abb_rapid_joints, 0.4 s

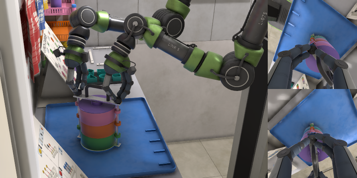R joints -17 27 79 26 -76 139, 634 -3 216, -1 -1 -100, -52 -85 1, 11, tips 0 -15 145, 12 14 147, -12 12 145. L joints -26 6 109 -29 -88 -136, 504 74 214, -1 -1 -100, 91 42 -1, 12, tips 0 15 145, 12 -14 146, -12 -14 146. Torso joints 756. Base. Camera 660 1103 761, -18 -87 -45, -98 19 2
T_ROB_R: MoveAbsJ [-17.2,26.9,79.3,25.7,-76.4,139.2], vmax, fine, tool0;
T_ROB_R: g_MoveTo 10.9;
T_ROB_R: Set_thumb [0.0,-14.9,145.4];
T_ROB_R: Set_index [11.5,14.5,146.8];
T_ROB_R: Set_middle [-11.5,11.7,145.1];
T_ROB_L: MoveAbsJ [-25.8,5.8,109.1,-29.2,-87.7,-135.5], vmax, fine, tool0;
T_ROB_L: g_MoveTo 12.0;
T_ROB_L: Set_thumb [0.0,15.4,145.4];
T_ROB_L: Set_index [11.5,-13.7,146.4];
T_ROB_L: Set_middle [-11.5,-13.7,146.5];
Set_torso [755.8];
Set_base [0.0,0.0,0.0];

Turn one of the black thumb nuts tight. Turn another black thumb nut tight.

T_ROB_R: MoveAbsJ [-20.4,24.3,84.5,6.6,-69.1,170.7], vmax, fine, tool0;
T_ROB_R: g_MoveTo 12.9;
T_ROB_R: Set_thumb [0.0,-14.7,145.4];
T_ROB_R: Set_index [11.5,13.7,146.9];
T_ROB_R: Set_middle [-11.5,16.9,148.8];
T_ROB_L: MoveAbsJ [-22.0,3.0,113.8,-11.8,-78.0,-163.4], vmax, fine, tool0;
T_ROB_L: g_MoveTo 12.6;
T_ROB_L: Set_thumb [0.0,14.9,145.9];
T_ROB_L: Set_index [11.5,-14.5,146.4];
T_ROB_L: Set_middle [-11.5,-14.7,146.5];
